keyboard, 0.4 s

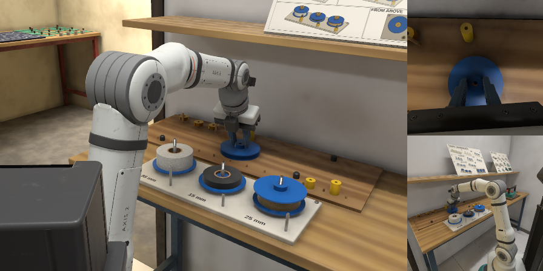R 113 404 945, 19 91 36, 89 -1 -46, 29. Base. Camera 438, 1 38 92, 100 -3 0

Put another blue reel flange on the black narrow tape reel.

> a1 r25 s3 x11
